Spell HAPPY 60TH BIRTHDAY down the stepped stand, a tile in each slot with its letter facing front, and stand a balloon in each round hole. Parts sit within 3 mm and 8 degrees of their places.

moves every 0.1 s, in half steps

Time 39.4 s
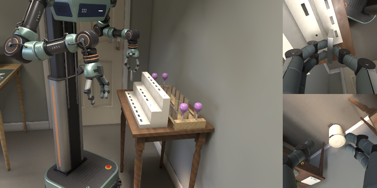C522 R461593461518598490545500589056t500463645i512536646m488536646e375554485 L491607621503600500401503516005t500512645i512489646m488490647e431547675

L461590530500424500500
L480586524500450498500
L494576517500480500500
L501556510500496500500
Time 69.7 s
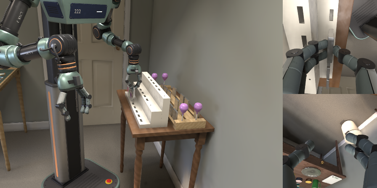C522 R448593424517598488558500582056t500463645i512536646m488536646e367554461 L495625584504600502403504478005t500512645i512490647m488490647e437547636

L501550508
L501528506498500498500
hold
L498502502500500500500
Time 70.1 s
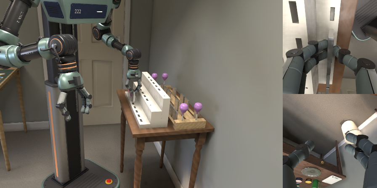C522 R448593424517598488558500582056t500463645i512536646m488536646e367554461 L495631585504600501403505478005t500512645i512490647m488490647e436548634

hold
hold
hold
L500506502
L500512504500498502500
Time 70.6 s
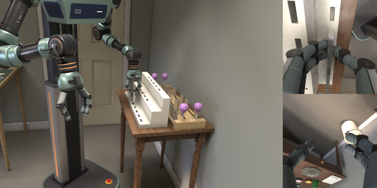C522 R448593424517598488558500582056t500463645i512536646m488536646e367554461 L495632585504600501403504478005t500512645i512490647m488490647e436548634

L500512504
L500510502
L500510500
L500508500
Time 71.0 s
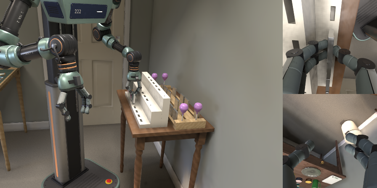C522 R448593424517598488558500582056t500463645i512536646m488536646e367554461 L496634585503600501403504477005t500512645i512490647m488490647e437549633

L498510502
L498510502
hold
hold
hold
